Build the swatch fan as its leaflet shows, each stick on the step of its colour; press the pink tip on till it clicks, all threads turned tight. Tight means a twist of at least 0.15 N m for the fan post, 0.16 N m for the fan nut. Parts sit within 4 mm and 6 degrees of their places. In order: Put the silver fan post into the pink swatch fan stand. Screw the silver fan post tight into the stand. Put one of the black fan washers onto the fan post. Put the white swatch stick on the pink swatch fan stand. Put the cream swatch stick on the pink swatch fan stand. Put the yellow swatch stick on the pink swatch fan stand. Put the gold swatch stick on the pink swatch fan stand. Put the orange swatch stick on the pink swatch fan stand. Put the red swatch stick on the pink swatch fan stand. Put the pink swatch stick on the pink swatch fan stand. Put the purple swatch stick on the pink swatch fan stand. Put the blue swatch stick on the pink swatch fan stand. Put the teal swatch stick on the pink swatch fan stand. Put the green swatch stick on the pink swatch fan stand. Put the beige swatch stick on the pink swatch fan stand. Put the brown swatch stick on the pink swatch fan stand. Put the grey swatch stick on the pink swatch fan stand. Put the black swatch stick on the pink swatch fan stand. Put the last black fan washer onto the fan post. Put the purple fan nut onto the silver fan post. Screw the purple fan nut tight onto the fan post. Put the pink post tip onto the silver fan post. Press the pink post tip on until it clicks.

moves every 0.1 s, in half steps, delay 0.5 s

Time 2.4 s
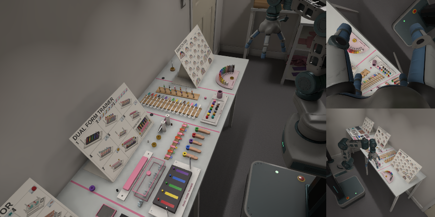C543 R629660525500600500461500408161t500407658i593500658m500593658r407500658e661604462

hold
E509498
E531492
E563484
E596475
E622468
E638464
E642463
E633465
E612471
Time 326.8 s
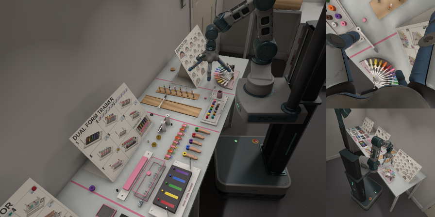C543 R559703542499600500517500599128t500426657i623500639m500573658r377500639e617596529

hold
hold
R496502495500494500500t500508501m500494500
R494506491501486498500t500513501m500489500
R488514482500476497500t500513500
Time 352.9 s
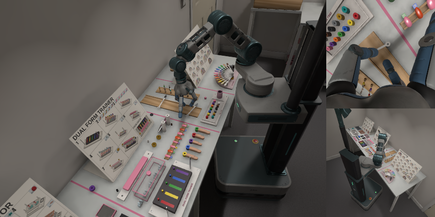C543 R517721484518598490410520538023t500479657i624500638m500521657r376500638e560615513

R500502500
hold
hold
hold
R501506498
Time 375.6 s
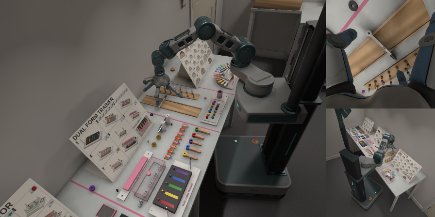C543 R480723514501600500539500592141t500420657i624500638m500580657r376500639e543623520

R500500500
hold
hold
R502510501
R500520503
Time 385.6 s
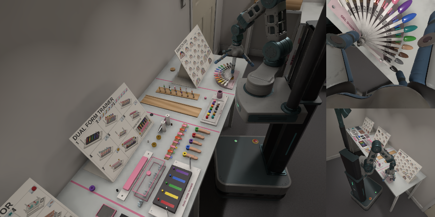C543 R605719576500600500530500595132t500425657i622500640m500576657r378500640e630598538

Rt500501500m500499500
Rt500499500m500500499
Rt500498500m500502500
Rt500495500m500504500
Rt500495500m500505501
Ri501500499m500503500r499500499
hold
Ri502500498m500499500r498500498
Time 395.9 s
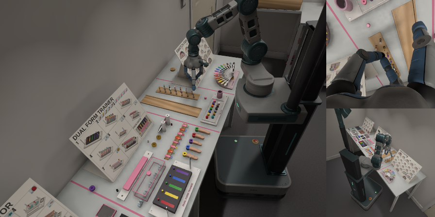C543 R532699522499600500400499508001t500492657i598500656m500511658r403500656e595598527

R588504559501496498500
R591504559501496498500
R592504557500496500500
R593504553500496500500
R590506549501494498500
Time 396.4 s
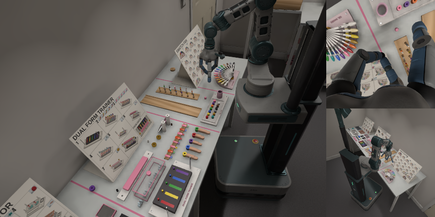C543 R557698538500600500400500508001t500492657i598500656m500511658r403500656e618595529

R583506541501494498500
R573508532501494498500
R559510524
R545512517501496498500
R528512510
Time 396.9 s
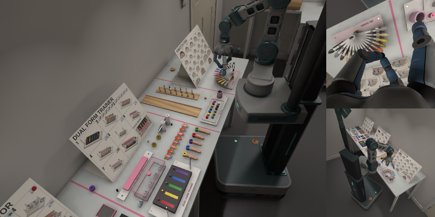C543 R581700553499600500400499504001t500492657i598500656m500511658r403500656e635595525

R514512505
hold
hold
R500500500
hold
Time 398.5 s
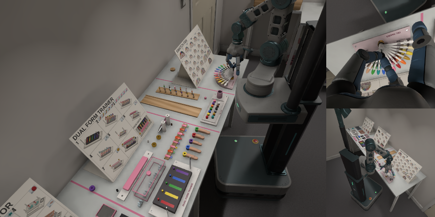C543 R601711562500600500400500498000t500492657i598500656m500511658r403500656e636595526

hold
R500500500
hold
hold
hold
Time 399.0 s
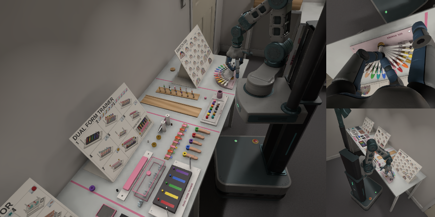C543 R601714562500600500400500499000t500492657i598500656m500511658r403500656e635596527

R500500500
hold
hold
hold
R500500500
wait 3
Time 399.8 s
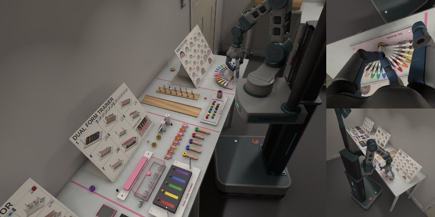C543 R601714562500600500400500498000t500492657i598500656m500511658r403500656e635596527

hold
Rt500508496m500487493
Rt500501500m500499500
Rt500498500m500502500
Rt500496500m500504500
Rt500489499i506500497m500509499r494500497
Rt500487500i515500491m500511499r485500491
Rt500491500i520500487m500507499r485500491
Ri518500487m500502500r486500491
Ri512500491r488500491
Ri508500494r490500492
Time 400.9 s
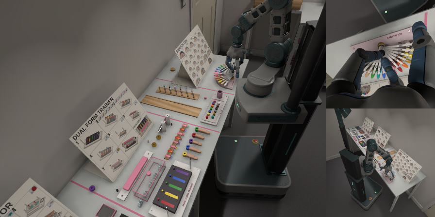C543 R601714562500600500400500498009t500487657i598500656m500515658r402500656e635596527

Rr491500493
Ri503500497r495500496
Rr497500497
Rr499500499 E504501
E518503
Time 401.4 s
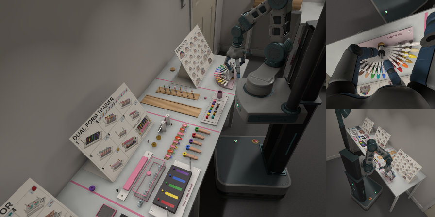C543 R601714562500600500400500498024t500479657i620500642m500521657r383500644e635596527

E542505
E570507
E598510
E622513
E642515
E657516
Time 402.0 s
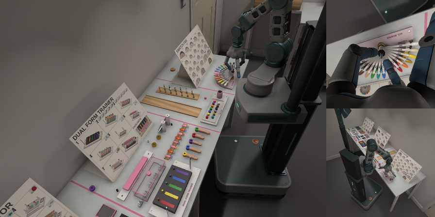C543 R601714562500600500400500498024t500479657i624500638m500521658r376500638e635596527

E666517
E668518
E664517
E655516
E639514
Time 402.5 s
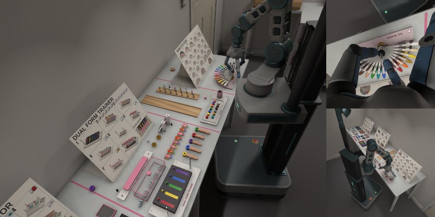C543 R601714562500600500400500498024t500479657i624500638m500521658r376500638e635596527

E618512
E593510
E564507
hold
hold
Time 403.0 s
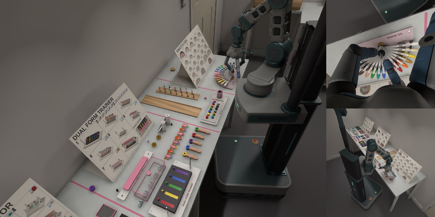C543 R601714562500600500400500498024t500479657i624500638m500521658r376500638e635596527

hold
hold
hold
hold
hold
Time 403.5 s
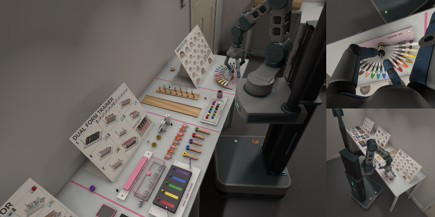C543 R601714562500600500400500498024t500479657i624500638m500521658r376500638e635596527

R500498500
R500494500
R500486500
R500482500
R500484500
R500488500
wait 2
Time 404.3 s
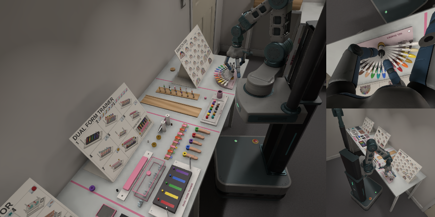C543 R601713562500600500400500498024t500479657i624500638m500521658r376500638e636596527

hold
Rt500497502i499500501m500504501r501500501
Rt500479506i492500507m500521506r508500507
Rt500454506i481500514m500547506r519500514
Rt500442501i474500517m500562501r526500517
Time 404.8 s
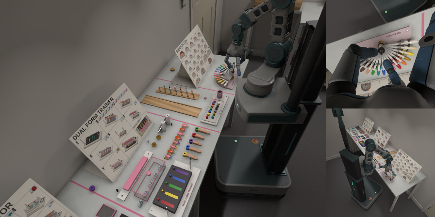C543 R601710562500600500400500498024t500479657i624500638m500521658r376500638e638595524

Rt500449494i476500513m500554494r524500513
Rt500469493m500534493r515500508
hold
hold
hold
R499492498t500512500i488500500m500489499r513500500
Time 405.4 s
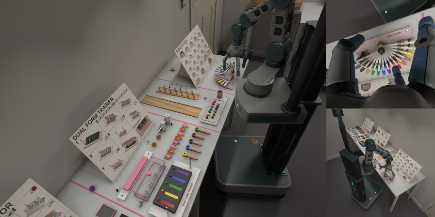C543 R601710562500600500400500498139t500420662i601500654m500578663r399500654e638595524

R499484498i487500500
R500468500t500511500i488500500m500489500
R501458502497500499500t500511499i489500499m500489499r510500499
R501458502t500511500i488500500m500488500r511500500
R500464500t500511500i488500500m500489500r512500500
R497474499t500512500i487500500m500488500r512500500
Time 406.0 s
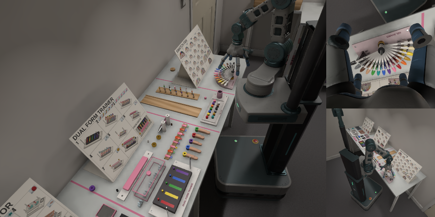C543 R601709562500600500400500498161t500409658i591500658m500591658r408500658e638595524

R497486499t500512500i488500500m500488500r511500500
R500494500t500511500i488500500m500488500r511500500
Rt500512500i488500500m500488500r512500500
Rt500512500i488500500m500488500r512500500
Rt500512500i488500500m500488500r512500500
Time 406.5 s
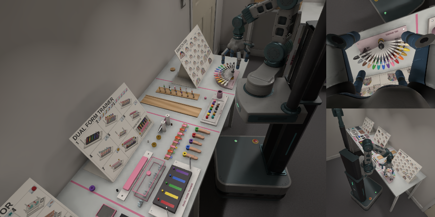C543 R601699562500600499400500499122t500430658i570500657m500571658r428500658e643595519

Rt500512500i488500500m500488500r512500500
Rt500512500i488500500m500488500r512500500 E497500
Rt500513500i488500500m500488500r512500500 E484499
Rt500512500i488500500m500487500r513500500 E461497
Rt500506500i489500500m500488500r513500500 E433494
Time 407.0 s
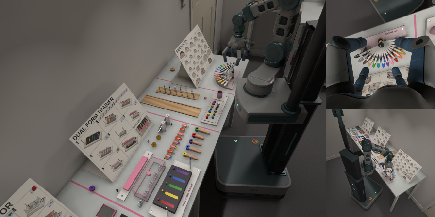C543 R601698562500600499400500498090t500447658i554500658m500556658r443500658e644595518

Rt500504500i495500500m500494500r506500500 E406491
Rt500502500i496500500m500495500r506500500 E381489
Rt500505498i496500498m500495498r504500498 E360488
Ri495500498m500495498r505500498 E345487
Rt500503499m500496498r504500498 E335486
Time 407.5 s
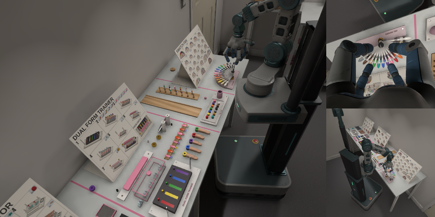C543 R601698562500600499400500498050t500468658i535500658m500536658r463500658e644595518

E331485
E334485
Ri499500500 E342486
E356488
E376490
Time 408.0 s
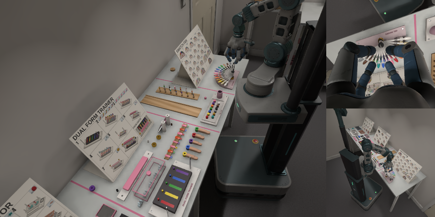C543 R601698562500600499400500498036t500473656i528500656m500528656r471500656e644595518

E400491
E428494
E457496
hold
hold
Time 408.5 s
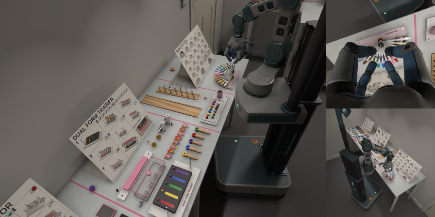C543 R601698562500600499400500498034t500473656i526500656m500527656r473500656e644595518

hold
hold
hold
hold
Rt500497501i504500502m500503502r498500502
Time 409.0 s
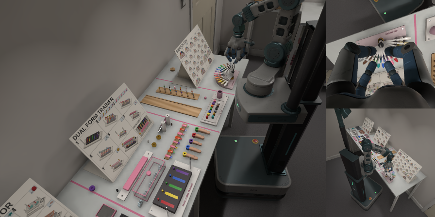C543 R601698562500600499400500498034t500473656i526500656m500527656r473500656e644595518

B500500504
B499500513
B498500524
B497500535
R498500499 B497500543
B496500551
R497500500500498500500 B496500558
B495500564
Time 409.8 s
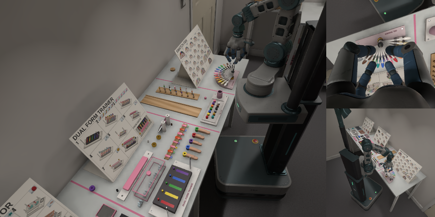C543 R600698562500600499400500497039t500471657i529500657m500529657r471500657e643595519

B495500569
B494500574
B494500578
B494500579
B494499580
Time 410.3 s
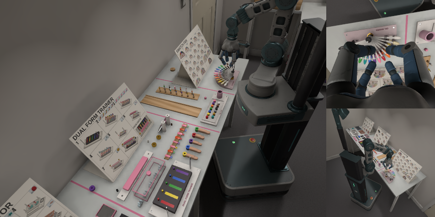C543 R589698555500600499402500479040t500471657i530500658m500529658r471500658e639595520

B494499579
B494499576
B494499572
B495500568
B496500562
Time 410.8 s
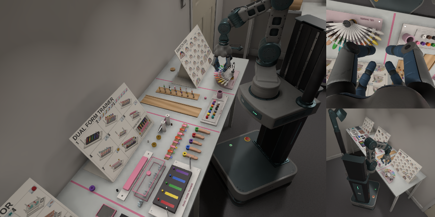C543 R574698541501600499412500452040t500471657i530500658m500529658r471500658e632595521

B496500555
B496500547
B497500539
B498500529
R500500500 B498500520
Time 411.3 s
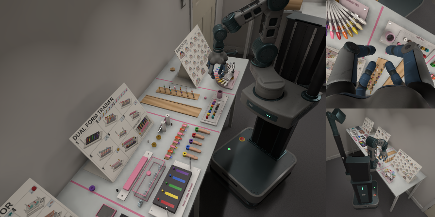C543 R564698523501600499429500429040t500471657i530500658m500529658r471500658e625595520

B499500510
R502500502 B502500506
B508500511
B517500523
B525501536
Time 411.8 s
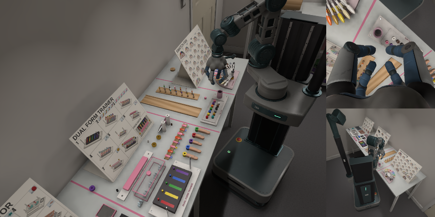C543 R561698510501600500443500418040t500471657i530500658m500529658r471500658e621595519

B532501547
R498500498 B538502555
B543502562
R498500496 B547503569
B550503573
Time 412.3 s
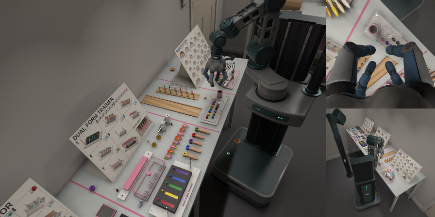C543 R558698504501600499447500415040t500471657i530500658m500529658r471500658e618595515

B552504575
B552504575
B551504573
B549503568
B546503564
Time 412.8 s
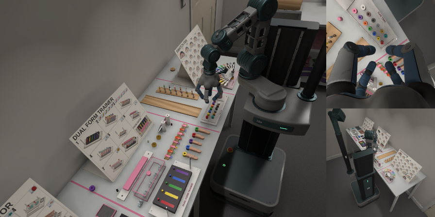C543 R544698468501600500467500406040t500471657i530500658m500529658r471500658e600595492

B541502558
B535502550
B529501540
R500500503 B521501530
B513501518
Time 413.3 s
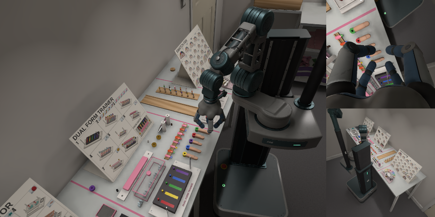C543 R538698417501600500495500400040t500471657i530500658m500529658r471500658e585595457

B505501507
B504501496
B510500487
R498500499 B518500476
B525500465
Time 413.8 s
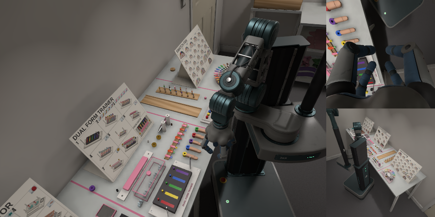C543 R542698385501600501513500401040t500471657i530500658m500529658r471500658e581595433

R499500502500502500500 B531499455
B538498445
B544498439
B548497434
B552496428
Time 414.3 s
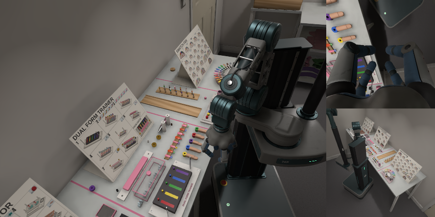C543 R541698382501600500511500401040t500471657i530500658m500529658r471500658e581595428

B555496423
B558496422
R500500500 B559495420
B559495419
B559495422
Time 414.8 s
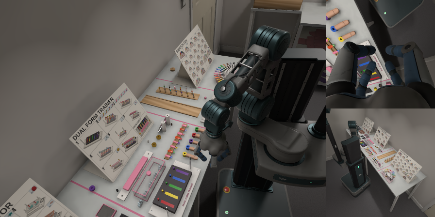C543 R532698376501600500487500401040t500471657i530500658m500529658r471500658e581595409

B558495425
B555495428
B552496433
B548496440
B543497445
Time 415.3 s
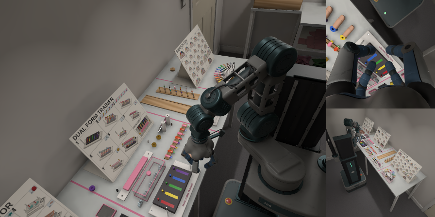C543 R517698371501600500458500409040t500471657i530500658m500529658r471500658e574595388

B537497452
B531498461
R500500500 B525498470
B518499479
B510499488
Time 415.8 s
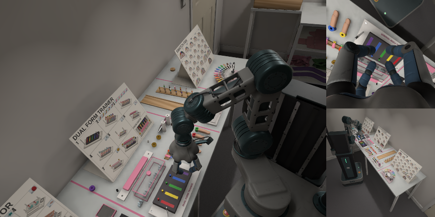C543 R505698370501600500437500423040t500471657i530500658m500529658r471500658e565595374

R500498500
hold
R500500500
hold
hold
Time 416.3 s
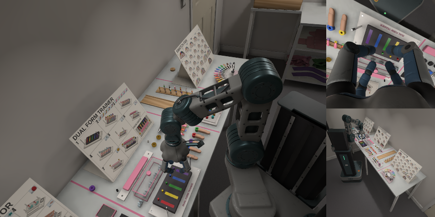C543 R497698370501600499426500433040t500471657i530500658m500529658r471500658e557595366

hold
hold
hold
R489502499 B500500500
R474502497501502502500
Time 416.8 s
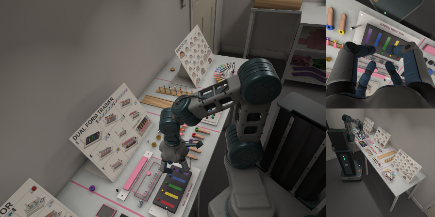C543 R496698370501600499426500433040t500471657i530500658m500529658r471500658e557595365

R448506494502506501500
R427508491502508499500
R408510491500510500500
R397510489500510500500
R393512489500510500500
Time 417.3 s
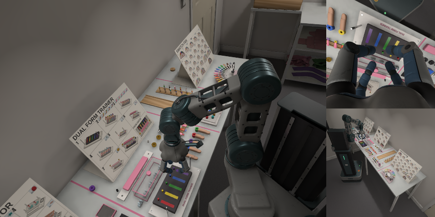C543 R496698370501600499426500433040t500471657i530500658m500529658r471500658e556595365

R391512489502512501500
R391512489502512501500
R391512489502510501500
R391512489502510501500
R392514491502512501500e410540490
